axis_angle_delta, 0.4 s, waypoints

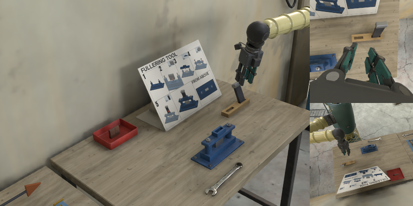R 661 -180 200, 21 -11 -97, -59 -81 -3, 33. Base. Camera 223 1330 988, 44 -74 -50, -87 -48 -5

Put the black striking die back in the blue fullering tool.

position: 2.6 -8.8 -1.0; rotation: -0.20 -0.15 0.97 13.6; gripper: 7.0
base: 0.0 0.0 0.0
